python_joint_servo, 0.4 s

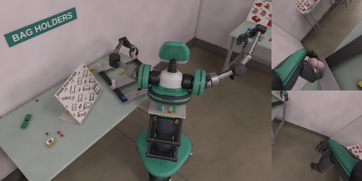R joints 128 66 -51 55 90 -116 -36, 475 -521 356, 0 1 -100, 83 56 1, 45, tips 15 17 124, 21 76 125, 4 76 125, -13 77 122, -28 79 109. L joints 120 68 -106 72 122 -64 -49, 614 407 61, -1 1 -100, -69 72 2, 43, tips 16 -18 124, 24 -77 125, 6 -75 125, -10 -41 59, -22 -40 54. Torso joints 131. Base. Camera -1289 -26 1361, 72 16 -67, 20 -98 -2
right.servo_j([2.243, 1.153, -0.885, 0.958, 1.566, -2.027, -0.635])
right.gripper.move(0.045)
right.move_thumb(0.015, 0.017, 0.124)
right.move_index(0.021, 0.076, 0.125)
right.move_middle(0.004, 0.076, 0.125)
right.move_ring(-0.013, 0.077, 0.122)
right.move_little(-0.028, 0.079, 0.109)
left.servo_j([2.101, 1.179, -1.842, 1.253, 2.133, -1.112, -0.853])
left.gripper.move(0.043)
left.move_thumb(0.016, -0.018, 0.124)
left.move_index(0.024, -0.077, 0.125)
left.move_middle(0.006, -0.075, 0.125)
left.move_ring(-0.010, -0.041, 0.059)
left.move_little(-0.022, -0.040, 0.054)
torso.move(0.131)
base.move(0.000, 0.000, 0.000)

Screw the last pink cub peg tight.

right.servo_j([2.234, 1.156, -0.886, 0.961, 1.569, -2.022, -0.635])
left.servo_j([2.259, 1.301, -1.989, 1.639, 1.460, -0.927, 0.368])
left.gripper.move(0.044)
left.move_thumb(0.015, -0.017, 0.124)
left.move_index(0.023, -0.076, 0.125)
left.move_middle(0.006, -0.076, 0.125)
left.move_ring(-0.010, -0.041, 0.065)
left.move_little(-0.021, -0.040, 0.058)
torso.move(0.132)
